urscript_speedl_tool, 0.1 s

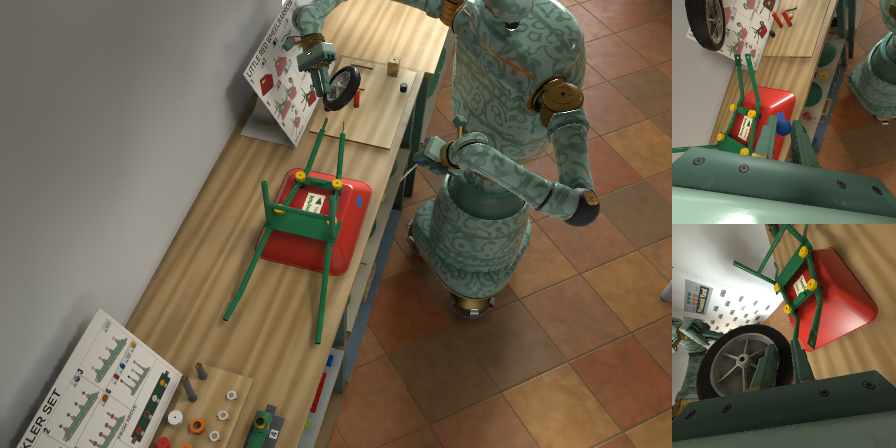R -34 1292 1420, 21 54 -82, -70 67 26, 20. L 224 1289 1157, -45 72 53, 80 59 -13, 20. Base. Camera 2391, 0 80 59, 100 0 0

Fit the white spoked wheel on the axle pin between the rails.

speedl(in_tool([-0.144, 0.015, -0.109, 0.15, -0.21, 1.75]), a=5) # right
rq_move(255) # right
speedl(in_tool([0.098, -0.053, 0.229, 0.09, -0.28, 1.84]), a=5) # left
rq_move(255) # left
set_base([0.000, 0.000, 0.00])
